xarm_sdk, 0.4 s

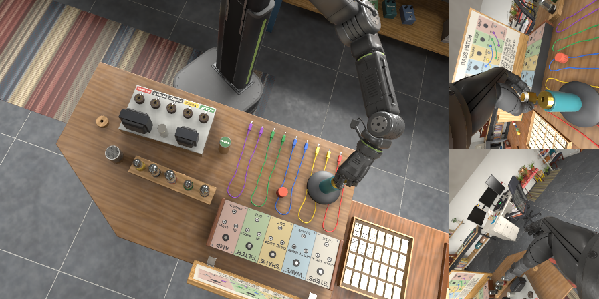R 563 -187 1291, 15 96 -25, 91 -23 -35, 81, tips 13 -10 103, 18 89 104, 3 90 105, -11 90 102, -24 88 86. L 202 733 982, 12 41 -90, -99 8 -10, 17, tips 13 -23 104, 19 -53 106, 5 -52 105, -8 -36 47, -18 -35 42. Base. Camera 600 570 1821, -23 -16 -96, -75 66 7
right.set_servo_cartesian([562.6, -187.5, 1290.8, -124.8, -64.5, 23.0])
right.set_gripper_position(850)
right.move_thumb(12.5, -10.4, 103.3)
right.move_index(17.8, 89.0, 104.3)
right.move_middle(3.3, 89.6, 105.3)
right.move_ring(-10.6, 89.9, 102.2)
right.move_little(-23.6, 87.9, 85.8)
left.set_servo_cartesian([202.1, 732.8, 981.7, -173.6, 24.6, -92.0])
left.set_gripper_position(181)
left.move_thumb(12.6, -22.6, 104.5)
left.move_index(19.4, -53.0, 105.5)
left.move_middle(5.4, -51.8, 105.1)
left.move_ring(-8.1, -35.7, 46.9)
left.move_little(-18.4, -35.2, 42.3)
base.move(0.0, 0.0, 0.0)

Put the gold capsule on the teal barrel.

right.set_servo_cartesian([562.6, -187.4, 1290.9, -124.7, -64.6, 23.0])
left.set_servo_cartesian([198.5, 731.3, 975.2, -174.0, 22.6, -92.1])
left.set_gripper_position(23)
left.move_thumb(13.6, -36.3, 101.2)
left.move_index(18.5, -44.6, 103.0)
left.move_middle(5.2, -47.6, 103.6)
left.move_ring(-8.2, -35.9, 46.8)
left.move_little(-18.0, -34.7, 42.6)
base.move(-0.1, 0.0, 0.0)
